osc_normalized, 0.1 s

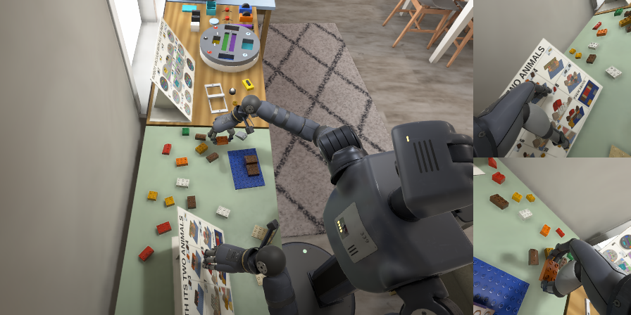R 313 -583 88, 1 -1 -100, 99 -11 1, 42, tips 15 15 124, 24 72 126, 7 73 125, -10 42 56, -22 41 51. L 421 -60 202, 0 0 -100, -82 57 0, 96, tips 15 12 123, 21 -106 124, 4 -106 125, -13 -107 122, -28 -104 102. Base. Camera 533 179 1159, -20 -52 -83, -96 25 8

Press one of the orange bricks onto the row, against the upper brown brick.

[-0.126, 0.067, 0.005, 0.000, 0.000, 0.000, 0.43, 0.000, 0.000, 0.000, 0.000, 0.000, 0.000, 0.000, 0.000, 0.000, 0.000, 0.000, 0.000, 0.000, 0.000, 0.000, 0.000, 0.000, 0.000, 0.000, 0.000, 0.000, -1.00, 0.000, 0.000, 0.000, 0.000, 0.000, 0.000, 0.000, 0.000, 0.000, 0.000, 0.000, 0.000, 0.000, 0.000, 0.000, 0.000, 0.000, 0.000]
